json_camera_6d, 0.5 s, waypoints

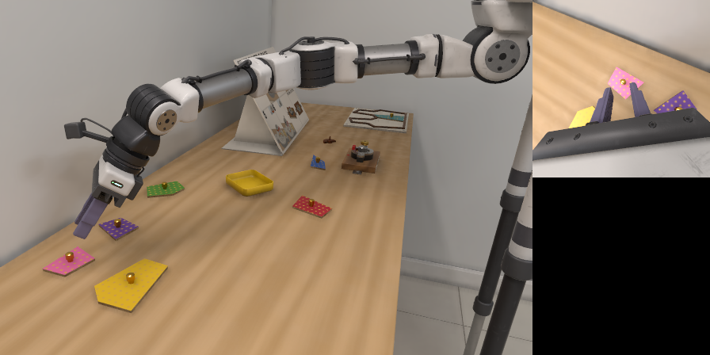R -301 77 693, -55 82 13, -33 -36 87, 30. Base. Camera 1217, 2 -92 -39
{"arm": {"position": [-0.301, 0.077, 0.693], "rotation": [-0.763, -0.438, -0.475, -0.334, -0.363, 0.870], "gripper": 0.030}, "base": [0.000, 0.000, 0.000]}

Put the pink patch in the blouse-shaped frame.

{"arm": {"position": [-0.329, 0.125, 0.706], "rotation": [-0.756, -0.439, -0.485, -0.342, -0.368, 0.865], "gripper": 0.030}, "base": [0.000, 0.000, 0.000]}
